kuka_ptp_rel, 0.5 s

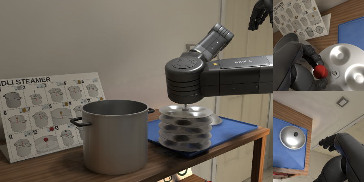R joints 116 4 -61 81 72 -115 70, 435 41 459, 0 0 -100, 100 0 0, 96, tips 15 -12 123, 21 106 124, 4 106 125, -13 107 122, -28 104 102. L joints 75 64 -55 120 53 -115 89, 432 362 222, 0 0 -100, -64 -77 0, 25, tips 15 -27 124, 24 -67 125, 6 -67 124, -10 -42 56, -22 -42 51. Torso joints 316. Base. Camera -410 842 403, 93 -32 -18, -33 -95 0

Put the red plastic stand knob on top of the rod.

R: PTP_REL {A1 -0.03, A2 -0.11, A3 -0.04, A4 -0.02, A5 -0.02, A6 0.02, A7 0.08}
L: PTP_REL {A1 0.77, A2 -0.70, A3 -5.95, A4 -1.09, A5 -1.59, A6 3.78, A7 2.72}
L: GRIP(10.1)
L: SET_middle({middle_x 0.1, middle_y 1.0, middle_z -0.2})
L: SET_ring({ring_x 0.5, ring_y -1.5, ring_z -1.5})
L: SET_little({little_x -0.6, little_y -0.8, little_z -1.6})
